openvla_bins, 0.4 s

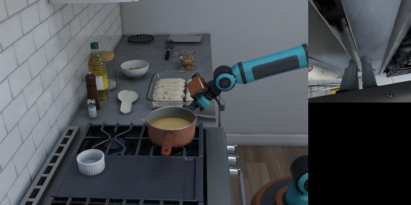R 129 46 1671, -66 64 40, -11 44 -89, 9. Camera 811, -5 -90 -44

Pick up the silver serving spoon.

126 79 90 126 130 110 1
